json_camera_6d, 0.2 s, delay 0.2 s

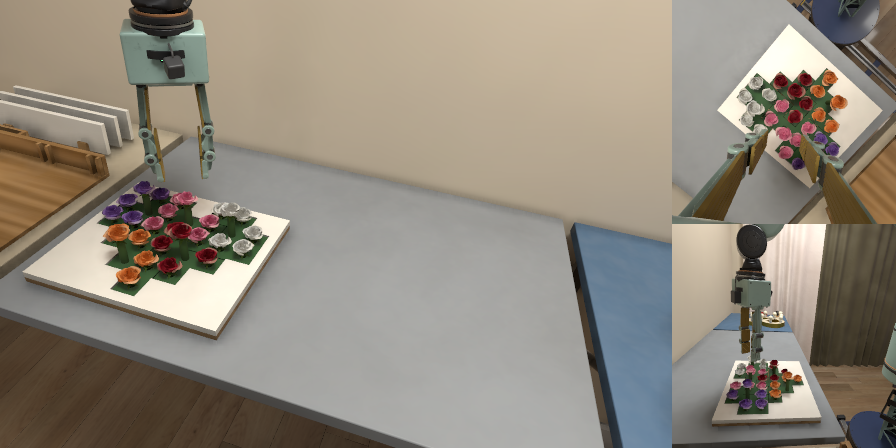R -280 -108 834, -8 79 60, -96 11 -27, 64. Base. Camera 589, 8 -80 -59
{"arm": {"position": [-0.280, -0.108, 0.834], "rotation": [0.281, 0.597, -0.751, -0.956, 0.106, -0.274], "gripper": 0.064}, "base": [0.000, 0.000, 0.000]}

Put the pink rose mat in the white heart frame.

{"arm": {"position": [-0.274, -0.164, 0.792], "rotation": [0.282, 0.590, -0.756, -0.956, 0.103, -0.276], "gripper": 0.124}, "base": [0.000, 0.000, 0.000]}
